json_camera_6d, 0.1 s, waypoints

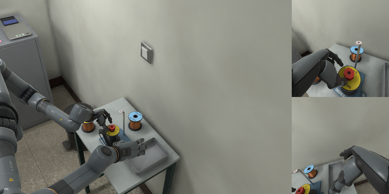R -72 199 1167, -10 3 99, 99 -3 10, 96, tips 17 -13 122, 29 106 123, 6 107 125, -18 107 121. L -196 144 1420, 44 72 53, -4 61 -79, 23, tips 16 -18 124, 26 -71 125, 6 -44 75, -13 -40 66. Camera 1184, 5 -74 -67
{"right": {"position": [-0.072, 0.199, 1.167], "rotation": [-0.037, -0.999, 0.024, 0.994, -0.034, 0.102], "gripper": 0.096, "thumb": [0.017, -0.013, 0.122], "index": [0.029, 0.106, 0.123], "middle": [0.006, 0.107, 0.125], "ring": [-0.018, 0.107, 0.121]}, "left": {"position": [-0.196, 0.144, 1.420], "rotation": [0.897, -0.331, -0.294, -0.036, 0.607, -0.794], "gripper": 0.023, "thumb": [0.016, -0.018, 0.124], "index": [0.026, -0.071, 0.125], "middle": [0.006, -0.044, 0.075], "ring": [-0.013, -0.040, 0.066]}}

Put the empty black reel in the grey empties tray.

{"right": {"position": [-0.074, 0.198, 1.168], "rotation": [-0.047, -0.998, 0.028, 0.993, -0.044, 0.109], "gripper": 0.096, "thumb": [0.017, -0.013, 0.122], "index": [0.029, 0.106, 0.124], "middle": [0.006, 0.107, 0.125], "ring": [-0.018, 0.107, 0.121]}, "left": {"position": [-0.157, 0.153, 1.414], "rotation": [0.897, -0.332, -0.291, -0.032, 0.609, -0.792], "gripper": 0.020, "thumb": [0.017, -0.022, 0.123], "index": [0.026, -0.071, 0.125], "middle": [0.006, -0.044, 0.074], "ring": [-0.013, -0.040, 0.066]}}
